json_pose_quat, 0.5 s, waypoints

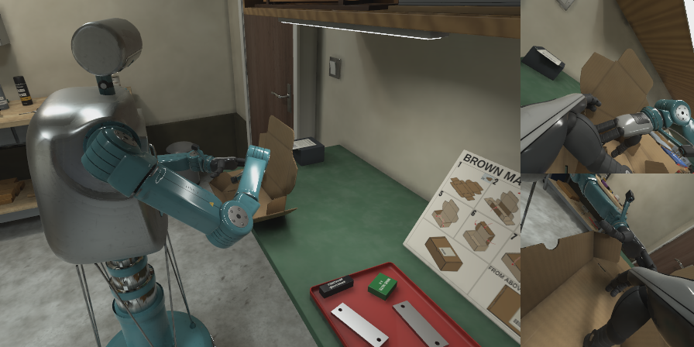R 443 21 867, 9 1 -100, -1 100 1, 80, tips 15 -1 124, 21 94 125, 4 94 125. L 411 85 935, 1 -100 -6, -100 -1 -6, 96, tips 24 33 110, 21 -126 110, 3 -127 112. Base. Camera 143 -991 1496, 28 84 -46, 94 -34 -5
{"right": {"position": [0.443, 0.021, 0.867], "rotation": [0.047, -0.005, 0.999, 0.003], "gripper": 0.080, "thumb": [0.015, -0.001, 0.124], "index": [0.021, 0.094, 0.125], "middle": [0.004, 0.094, 0.125]}, "left": {"position": [0.411, 0.085, 0.935], "rotation": [0.467, 0.504, -0.526, 0.501], "gripper": 0.096, "thumb": [0.024, 0.033, 0.110], "index": [0.021, -0.126, 0.110], "middle": [0.003, -0.127, 0.112]}, "base": [0.000, 0.000, 0.000]}

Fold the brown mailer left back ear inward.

{"right": {"position": [0.442, 0.019, 0.855], "rotation": [0.042, -0.006, 0.999, 0.002], "gripper": 0.078, "thumb": [0.015, 0.000, 0.125], "index": [0.021, 0.093, 0.125], "middle": [0.004, 0.093, 0.125]}, "left": {"position": [0.417, 0.091, 0.927], "rotation": [0.471, 0.503, -0.522, 0.502], "thumb": [0.015, 0.020, 0.118], "index": [0.021, -0.107, 0.123], "middle": [0.004, -0.107, 0.125]}}
